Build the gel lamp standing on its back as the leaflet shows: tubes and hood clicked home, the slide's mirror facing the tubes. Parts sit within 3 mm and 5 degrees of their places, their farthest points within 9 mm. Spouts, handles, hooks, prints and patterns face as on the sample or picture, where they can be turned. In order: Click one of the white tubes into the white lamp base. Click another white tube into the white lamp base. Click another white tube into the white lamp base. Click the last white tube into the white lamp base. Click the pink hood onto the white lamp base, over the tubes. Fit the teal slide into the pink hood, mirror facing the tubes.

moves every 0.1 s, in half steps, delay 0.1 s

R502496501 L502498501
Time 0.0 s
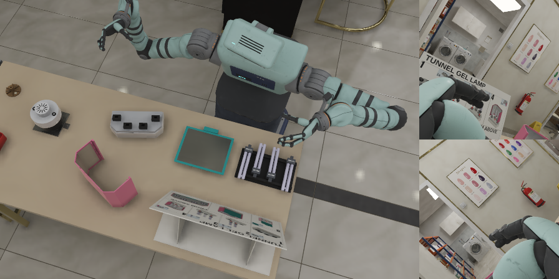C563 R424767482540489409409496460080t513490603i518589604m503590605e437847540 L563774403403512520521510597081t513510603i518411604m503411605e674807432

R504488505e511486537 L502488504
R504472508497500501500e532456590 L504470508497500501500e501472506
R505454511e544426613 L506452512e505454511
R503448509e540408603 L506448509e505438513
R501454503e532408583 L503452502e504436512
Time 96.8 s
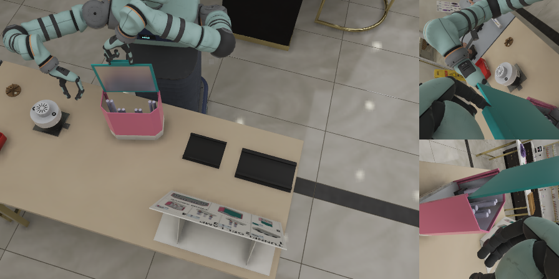C563 R388786439498589454600499494016t512525604i520554605m505554605e326786504 L433753451510598481599489496038t513495605i512427606m505462552e514742464

L503498514500502500500
L499500509
L497504505
L497508501
L501508498
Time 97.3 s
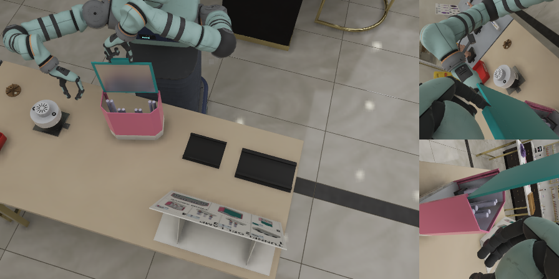C563 R388786439498589454600499494016t512525604i520554605m505554605e326786504 L432754453510598480599489495038t513495605i512427606m505462552e515743463

L505504496500496500500
L507502497499494502500
L510502500499496504500
L513502499501498506500
L510500500
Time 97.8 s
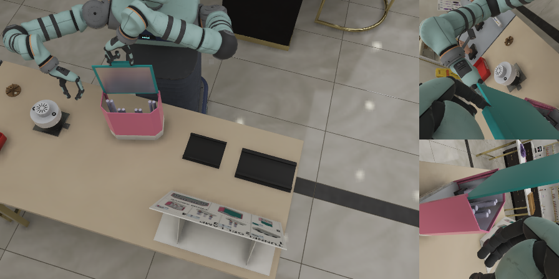C563 R388786439498589454600499494016t512525604i520554605m505554605e326786503 L433757452509598480599490498038t513495605i512427606m505462552e516744463

hold
hold
hold
L506510502501500503500
L510526500
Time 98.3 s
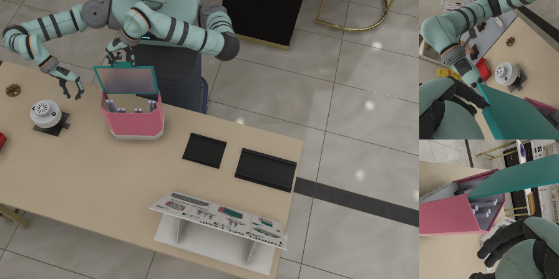C563 R388786439498589454600499494016t512525604i520554605m505554605e326786504 L433757452508598481600492498038t513495605i512427606m505462552e518745462

L512538501501502503500
L509548501
L504560501
L503568502t499489499
L503572502
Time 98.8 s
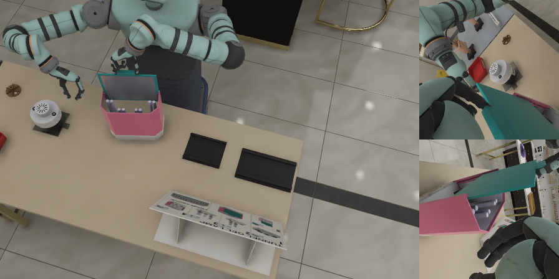C563 R388786439498589454600499494016t512525604i520554605m505554605e326786504 L435770451505598481600494497038t513495605i512427606m505462552e523753458

L503572502
L503568502
L503560502
L503544502
L503528502500500500500t500492500i501509500
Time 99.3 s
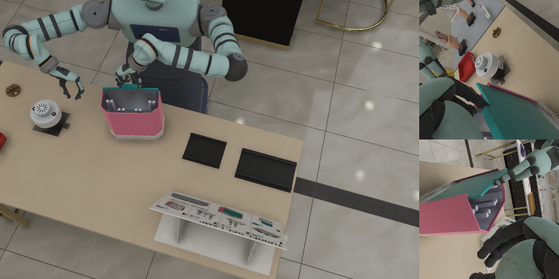C563 R388787439498589454600499494016t512525604i520554605m505554605e326786504 L435790451505598481600494497037t512495604i512427606m505462552e526764455

Lt500498500i501503500
L503500502t500501500i500499500
Lt500501500
Lt500502500i500499500
Lt500503500i500498500
Lt500507500i500494500m500500502
Li500494500m500501505
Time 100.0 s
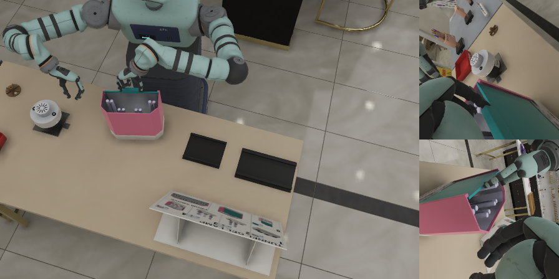C563 R388786439498589454600499494016t512525604i520554605m505554605e326786504 L435794451505598481600494497041t512497604i512424605m505462552e526767454

Li500497500m500502506
Lm500501506
Lm500500505
hold
hold
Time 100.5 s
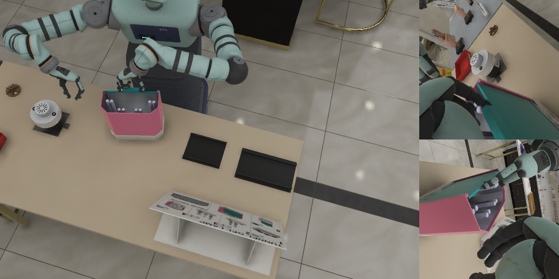C563 R388786439498589454600499494016t512525604i520554605m505554605e326786504 L435794451506598481600494497049t512503604i512418605m505464560e526767454

L503472507m500500501
L500448514
L499436526
L499434540
L501448562
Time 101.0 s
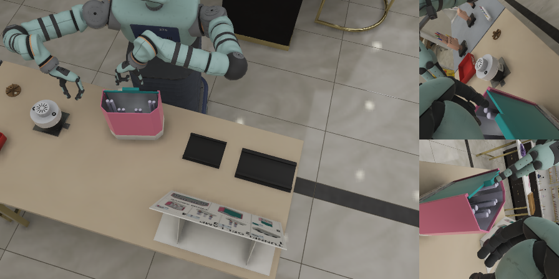C563 R388786439498589454600499494016t512525604i520554605m505554605e326786504 L435785454506598481600494497049t512503604i512418605m505464562e525760456

L504466578
L505480569
L504488551
L502494528
hold
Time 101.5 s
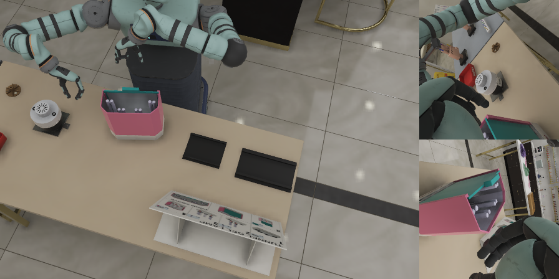C563 R388786439498589454600499494016t512525604i520554605m505554605e326786503 L435777470506598481600494497049t512503604i512418605m505464562e524750460

hold
hold
hold
hold
hold
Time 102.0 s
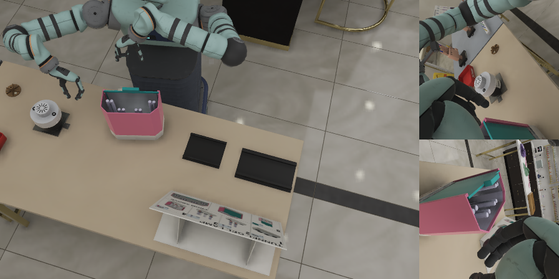C563 R388786439498589454600499494016t512525604i520554605m505554605e326786503 L434777472506598481600494497049t512503604i512418605m505464562e524750460

hold
hold
hold
hold
hold
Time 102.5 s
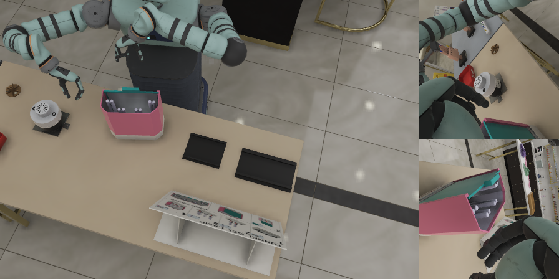C563 R388786439498589454600499494016t512525604i520554605m505554605e326786503 L434777472506598481600494497049t512503604i512418605m505464562e524750460

done
